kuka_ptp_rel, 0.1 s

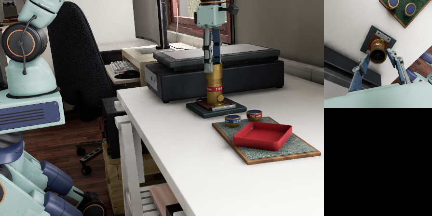R joints 13 34 14 83 -8 64 48, 581 -31 893, -1 0 -100, -72 -70 1, 63. Torso joints 244. Base. Camera 39 -1205 1110, 28 92 -26, 95 -31 -7

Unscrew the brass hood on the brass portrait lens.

PTP_REL {A1 -1.69, A2 -0.19, A3 -2.68, A4 0.05, A5 1.93, A6 -0.11, A7 10.41}
